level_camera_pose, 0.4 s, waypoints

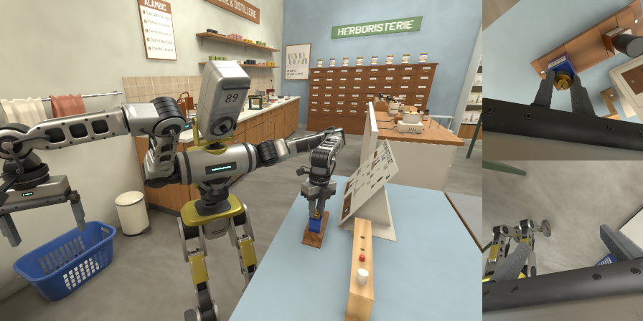R -433 310 415, 0 100 0, -92 0 -38, 110. L 254 467 695, 0 100 0, 94 0 34, 26. Base. Camera 563, -1 35 94, 100 3 0
R392578354500600500408500462110 L563617424500600500594500534026 B500500500

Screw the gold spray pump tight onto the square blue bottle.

L564618424500600500585500447018
